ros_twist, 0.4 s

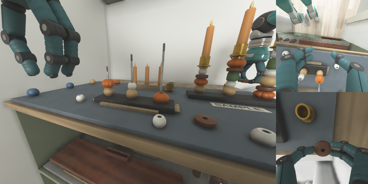R 567 -530 59, 1 0 -100, 93 -36 1, 34, tips 0 -25 129, 12 26 130, -12 26 130. L 352 135 131, -1 -1 -100, 34 94 -1, 47, tips 0 33 145, 12 -32 146, -12 -31 147. Base. Head -4 16. Camera 185 -7 131, 96 -7 -27, -7 -100 0

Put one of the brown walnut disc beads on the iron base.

right_twist: {linear: {x: -0.014, y: 0.099, z: 0.188}, angular: {x: -0.01, y: -0.01, z: -0.69}}
right_gripper: {position: 0.031}
right_thumb: {thumb_x: 0.000, thumb_y: 0.000, thumb_z: 0.000}
right_index: {index_x: 0.000, index_y: 0.000, index_z: 0.000}
right_middle: {middle_x: 0.000, middle_y: 0.000, middle_z: 0.000}
left_twist: {linear: {x: 0.000, y: 0.000, z: 0.000}, angular: {x: 0.00, y: 0.00, z: 0.00}}
left_gripper: {position: 0.047}
left_thumb: {thumb_x: 0.000, thumb_y: 0.000, thumb_z: 0.000}
left_index: {index_x: 0.000, index_y: 0.000, index_z: 0.000}
left_middle: {middle_x: 0.000, middle_y: 0.000, middle_z: 0.000}
cmd_vel: {linear: {x: 0.000, y: 0.000}, angular: {z: 0.000}}
head: {pan: 0.00, tilt: 0.00}
